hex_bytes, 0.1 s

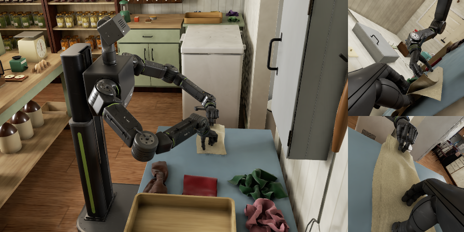R 136 902 1376, 0 100 -1, 66 1 76, 40, tips 13 13 105, 19 66 105, 5 66 105, -8 34 56, -18 33 49. L 172 894 1571, 4 65 -76, -3 76 65, 0, tips 12 -32 106, 20 -43 106, 5 -44 106, -8 -34 51, -18 -33 46. Base. Camera 1675, -1 47 88, 100 3 0

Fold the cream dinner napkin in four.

8008008008008008007FA8008008008008008008008008008008008008008008008047E67F27E57FF802FFF800800800800800800800800800800800800800800800800800800
